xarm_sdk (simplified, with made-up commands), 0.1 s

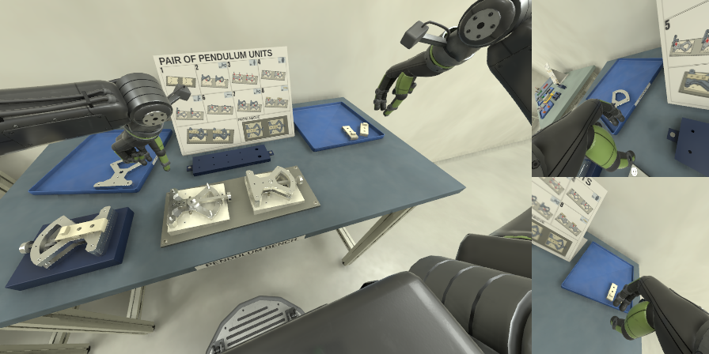R 423 -477 183, 1 0 -100, 97 -25 1, 15, tips 15 32 124, 24 62 125, 6 62 126, -10 40 66, -21 39 59. L 524 137 83, 1 2 -100, -67 -74 -3, 54, tips 15 -12 125, 24 -81 126, 6 -81 125, -10 -40 66, -21 -39 59. Base. Camera 97 -28 407, 64 -22 -74, -33 -94 0
right.set_servo_cartesian([423.2, -477.2, 183.0, 179.5, -0.2, 75.3])
right.set_gripper_position(134)
right.move_thumb(14.9, 31.8, 124.3)
right.move_index(24.0, 62.3, 125.4)
right.move_middle(6.5, 61.6, 125.6)
right.move_ring(-9.7, 40.1, 65.8)
right.move_little(-21.4, 38.9, 59.1)
left.set_servo_cartesian([524.2, 136.7, 83.2, -178.5, 0.2, -41.9])
left.set_gripper_position(479)
left.move_thumb(15.3, -12.1, 124.6)
left.move_index(23.7, -81.1, 125.5)
left.move_middle(6.3, -81.2, 125.1)
left.move_ring(-9.5, -40.4, 66.0)
left.move_little(-21.4, -38.8, 59.3)
base.move(0.0, 0.0, 0.0)

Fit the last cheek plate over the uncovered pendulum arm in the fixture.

right.set_servo_cartesian([423.1, -477.2, 182.9, 179.5, -0.2, 75.3])
right.move_thumb(14.9, 32.0, 124.3)
right.move_index(23.3, 62.4, 125.6)
right.move_middle(6.5, 61.5, 125.6)
right.move_ring(-9.7, 40.2, 65.4)
right.move_little(-21.2, 38.9, 59.2)
left.set_servo_cartesian([548.9, 184.0, 80.0, -178.4, -0.1, -31.9])
left.set_gripper_position(483)
left.move_thumb(15.4, -11.8, 124.6)
left.move_index(23.6, -81.0, 125.6)
left.move_middle(6.2, -81.0, 125.1)
left.move_ring(-9.5, -40.5, 66.1)
left.move_little(-20.8, -38.7, 58.5)
